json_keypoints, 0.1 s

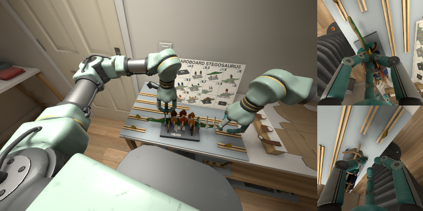R 434 -168 161, 0 7 -100, -99 -16 -1, 24, tips 0 -20 147, 17 10 147, -17 10 147. L 432 111 174, 0 -4 -100, 95 30 -1, 2, tips 0 11 146, 5 -6 144, -6 -6 144. Base. Camera 100 27 586, 62 23 -75, 35 -94 0
{"right": {"points": [434.3, -176.8, 280.8, 455.7, -164.8, 161.3, 412.5, -171.7, 160.9], "thumb": [0.0, -19.9, 146.8], "index": [17.3, 10.2, 146.6], "middle": [-17.0, 9.9, 146.6]}, "left": {"points": [432.3, 115.5, 294.2, 442.3, 113.9, 174.1, 421.8, 107.4, 174.4], "thumb": [0.0, 10.6, 146.1], "index": [5.4, -5.5, 144.0], "middle": [-5.7, -5.6, 143.8]}, "base": [0.0, 0.0, 0.000]}

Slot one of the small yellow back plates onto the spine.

{"right": {"points": [424.6, -221.6, 240.1, 445.9, -215.3, 120.2, 402.3, -221.7, 120.2], "index": [17.6, 10.3, 146.7], "middle": [-16.8, 9.6, 146.1]}, "left": {"points": [432.3, 115.7, 294.1, 445.7, 115.1, 174.0, 418.5, 106.4, 174.4], "thumb": [0.0, -9.9, 133.7], "index": [-12.2, 7.8, 129.0], "middle": [12.0, 6.8, 129.1]}}
